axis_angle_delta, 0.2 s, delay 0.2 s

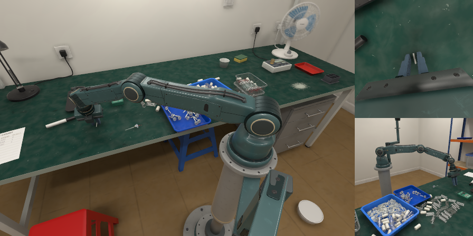R 700 -3 15, 21 -27 -94, -78 -62 0, 17. Camera 55 424 624, 31 -68 -66, -91 -42 0

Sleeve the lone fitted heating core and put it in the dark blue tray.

rotation: 0.44 0.68 0.58 0.1; gripper: 0.0
